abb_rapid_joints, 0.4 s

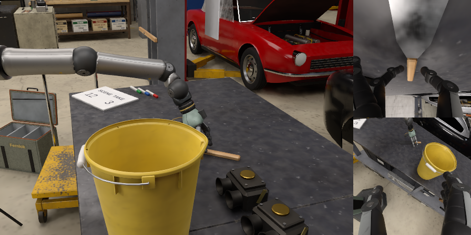R joints 134 61 -84 128 -58 29 -172, 439 -84 415, 37 66 -65, 93 -19 32, 126, tips 0 -75 145, 23 74 147, 0 74 147, -23 74 147. L joints 96 25 132 30 53 14 114, 751 595 34, 49 3 -87, -6 100 1, 35, tips 0 28 145, 23 -103 129, 0 -25 146, -23 -103 129. Torso joints 779. Camera 1195 -476 639, -43 81 -39, 88 47 -1
T_ROB_R: MoveAbsJ [133.9,61.3,-83.7,127.8,-57.6,29.1,-172.0], vmax, fine, tool0;
T_ROB_R: g_MoveTo 126.1;
T_ROB_R: Set_thumb [0.0,-75.3,145.1];
T_ROB_R: Set_index [23.0,73.6,146.7];
T_ROB_R: Set_middle [0.0,73.6,146.7];
T_ROB_R: Set_ring [-23.0,73.6,146.7];
T_ROB_L: MoveAbsJ [95.6,25.3,132.3,30.1,52.7,14.4,114.4], vmax, fine, tool0;
T_ROB_L: g_MoveTo 35.3;
T_ROB_L: Set_thumb [0.0,27.9,144.9];
T_ROB_L: Set_index [23.0,-102.6,128.9];
T_ROB_L: Set_middle [0.0,-25.2,146.5];
T_ROB_L: Set_ring [-23.0,-102.6,128.8];
Set_torso [779.2];

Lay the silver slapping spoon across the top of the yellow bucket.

T_ROB_L: MoveAbsJ [94.2,25.8,133.2,28.9,52.1,14.4,114.3], vmax, fine, tool0;
T_ROB_L: g_MoveTo 33.4;
T_ROB_L: Set_thumb [0.0,26.5,144.8];
T_ROB_L: Set_index [23.0,-102.6,129.9];
T_ROB_L: Set_middle [0.0,-24.2,146.3];
T_ROB_L: Set_ring [-23.0,-102.6,129.9];
